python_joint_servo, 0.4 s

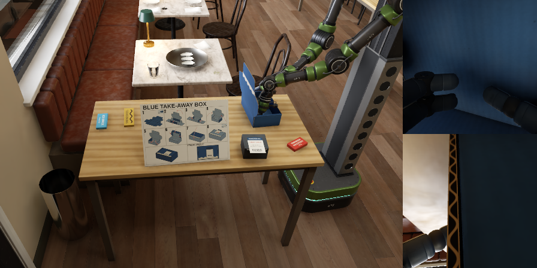R joints -27 6 63 -56 -69 -28, 564 -108 20, 62 3 -78, -2 100 2, 4, tips 0 -12 128, 12 9 129, -12 9 129. L joints -18 26 44 -17 -64 -76, 586 25 14, 4 -44 -90, 25 87 -42, 24, tips 0 22 130, 12 -19 131, -12 -19 130. Torso joints 779. Base. Camera 1266 1472 1173, -18 -74 -65, -98 21 3
right.servo_j([-0.475, 0.107, 1.108, -0.979, -1.203, -0.484])
right.gripper.move(0.004)
right.move_thumb(0.000, -0.012, 0.128)
right.move_index(0.012, 0.009, 0.129)
right.move_middle(-0.012, 0.009, 0.129)
left.servo_j([-0.319, 0.448, 0.767, -0.304, -1.116, -1.325])
left.gripper.move(0.024)
left.move_thumb(0.000, 0.022, 0.130)
left.move_index(0.012, -0.019, 0.131)
left.move_middle(-0.012, -0.019, 0.130)
torso.move(0.779)
base.move(0.000, 0.000, 0.000)

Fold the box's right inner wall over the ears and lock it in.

right.servo_j([-0.478, 0.143, 0.994, -1.021, -1.160, -0.396])
right.gripper.move(0.000)
right.move_thumb(0.000, -0.003, 0.123)
right.move_index(0.012, 0.006, 0.127)
right.move_middle(-0.012, 0.003, 0.125)
left.servo_j([-0.316, 0.464, 0.714, -0.296, -1.084, -1.320])
left.gripper.move(0.031)
left.move_thumb(0.000, 0.029, 0.134)
left.move_index(0.012, -0.020, 0.130)
left.move_middle(-0.012, -0.020, 0.130)
